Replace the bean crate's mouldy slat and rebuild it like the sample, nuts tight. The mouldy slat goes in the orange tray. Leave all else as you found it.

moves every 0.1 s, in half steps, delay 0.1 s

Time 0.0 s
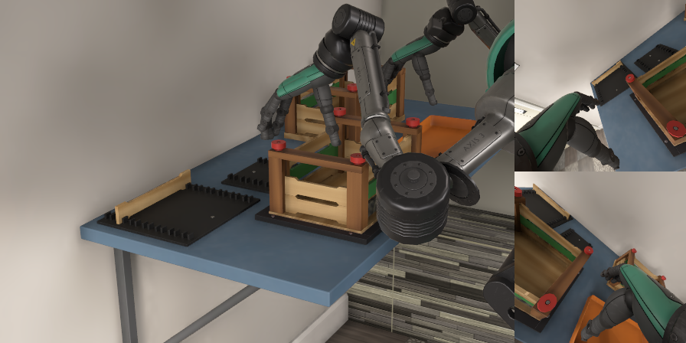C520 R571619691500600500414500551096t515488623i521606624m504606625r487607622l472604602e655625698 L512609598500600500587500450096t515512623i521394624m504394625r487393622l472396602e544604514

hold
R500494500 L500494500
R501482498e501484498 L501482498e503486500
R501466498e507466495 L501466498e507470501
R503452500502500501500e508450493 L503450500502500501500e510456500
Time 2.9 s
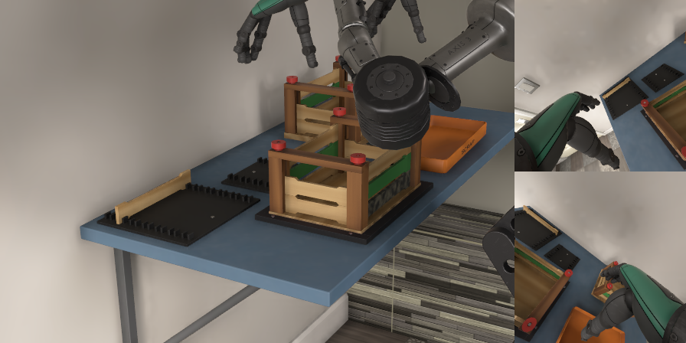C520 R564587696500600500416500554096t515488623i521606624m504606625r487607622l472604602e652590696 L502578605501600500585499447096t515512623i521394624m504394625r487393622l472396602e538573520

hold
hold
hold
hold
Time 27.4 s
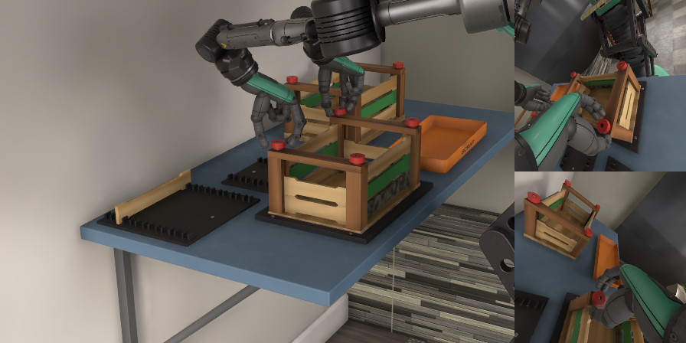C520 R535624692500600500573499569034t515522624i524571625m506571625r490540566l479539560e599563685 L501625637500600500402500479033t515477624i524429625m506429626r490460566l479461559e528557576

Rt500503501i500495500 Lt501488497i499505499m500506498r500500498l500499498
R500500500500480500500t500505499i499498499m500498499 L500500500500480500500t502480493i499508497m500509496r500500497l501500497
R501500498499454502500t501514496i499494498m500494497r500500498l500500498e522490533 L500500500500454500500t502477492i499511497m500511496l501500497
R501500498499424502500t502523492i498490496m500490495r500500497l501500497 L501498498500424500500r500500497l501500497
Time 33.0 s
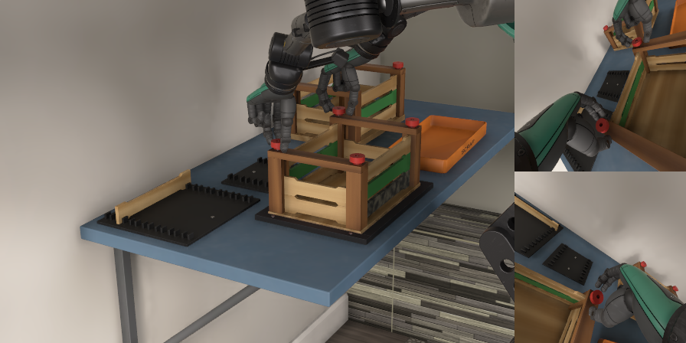C520 R535623691500600499422500562037t515521625i524573625m506573625r490540566l478540559e631556711 L502625637500600500534500406036t515479624i524428625m506427625r490460566l478461559e523545537

R500500500501564498500 L499500502500564500500
R500500500501576498500e441516465 L500500500501576498500e506560525
R500500500501590498500 L502498501501592498500
R500500500501602498500 L501500498501604498500
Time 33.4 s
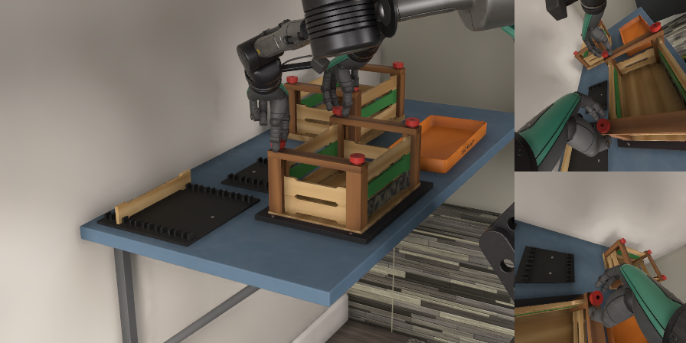C520 R535623692499600500466500594037t515521625i524573625m506573625r490540566l478540559e620560705 L501625637500600499480499402036t515479624i524428625m506427625r490460566l478461559e523552541

R500500500500608497500e427522434 L499498502502610501500
R500500500500610497500 L502500501500612500500
R500500500501610498500e433496433 L500498503500610500500
R504502498501586498500e448480453 L502498501499586502500
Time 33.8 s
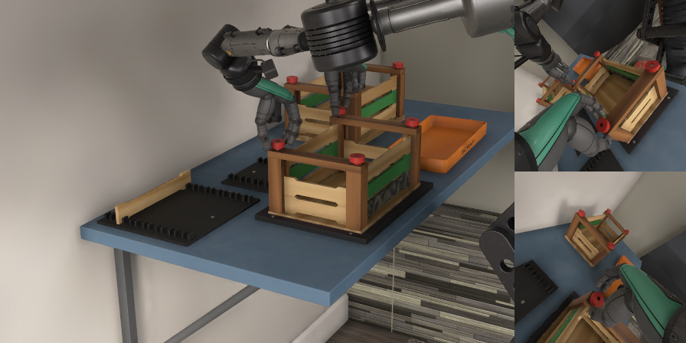C520 R535623692499600500532500595037t515521625i524573625m506573625r490540566l478540559e606565693 L501625637500600500424500435036t515479624i524428625m506427625r490460566l478461559e524558560

R500496500502542501500 L500496500499544502500
R500496500500510500500
R501498498500500500500
hold
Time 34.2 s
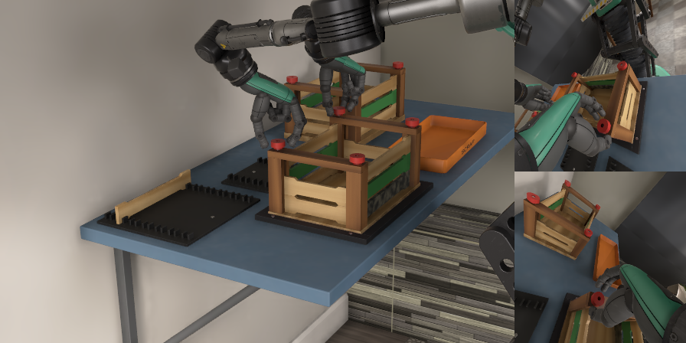C520 R535624692500600500573500569037t515521625i524573625m506573625r490540566l478540559e599562686 L501625637501600501402501479036t515479624i524428625m506427625r490460566l478461559e528557576

L500500500499500502500
hold
hold
R498500499t500506500i500496500m500494500 Lt500495500i500505500m500505500
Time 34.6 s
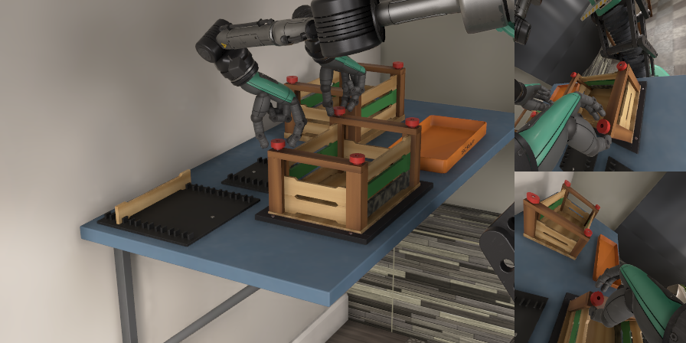C520 R535623692500600500572500569037t515521625i524573625m506573625r490540566l478540559e599562687 L501625637500600500402500479036t515479624i524428625m506427625r490460566l478461559e528557576

R500502497t500512500i500490500m500489500 L498500499t500489500i500510500m500511500
R500502497i500489501m500489500 Lt500489500i500511500m500511500
R501500498500496500500t500502500i500496500m500495500 L500500500500496500500t500495499i499502500m500502499
R502500501500474500500t500502499i500498500 L502500501500474500500t501488496i499504498m500505497r500500498l501500498
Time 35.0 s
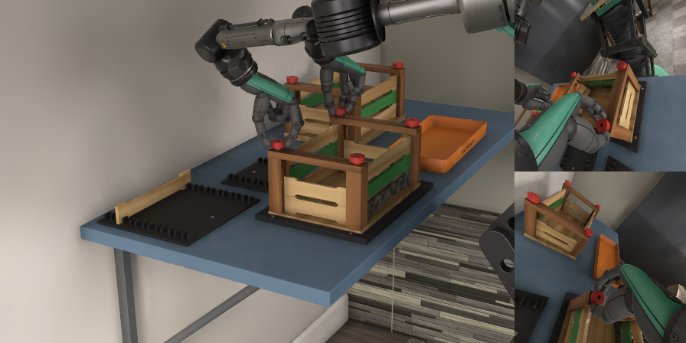C520 R535624691500600500572500569022t515528625i524565625m506564626r490540566l478540559e599562686 L501625637500600500402500479021t515472625i524436625m506435626r490460566l478461559e528557576

R500502500500444500500t500511496i499496498m500495497r500500499l501500499 L500502500500446500500t502479493i498508497m499509496r500500497
R500500500500416500500t501521493i498492497m500491496r500500497l501500498e540484553 L500500500500416500500t502481494i499508498m499508497l501500497
R500500500498398499500t502527491i498489496m500488495l501500497 L502498501500396500500t501485496i499507498r500500497
R502500501498390499500r500500497 L502498501500388500500t501483495i499508498m500508497r500500497l501500498e491490377
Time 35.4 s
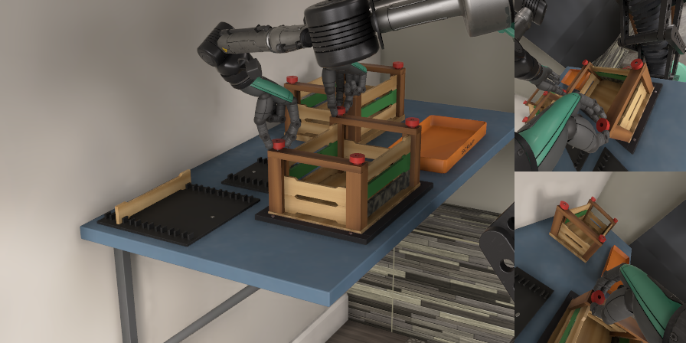C520 R535624691500600500543500590020t515529624i524564625m506564625r490540565l479540558e604561693 L501625637500600499416500446019t515470624i524436625m506435625r490460563l479461557e525558562

R502498501497390500500t502524492r500500497l501500498 L500500500500390500500t501481494i498509497m500509497l500500498
R502500501499404502500r500500497l501500498e565470553 L500500500502402501500t502479493i498510497m500511496r500500497l500500498
R502500501499418502500r500500497l500500498 L500500500502416501500l500500498
R502500501499426502500 L500500500500424500500r500499497l500499498
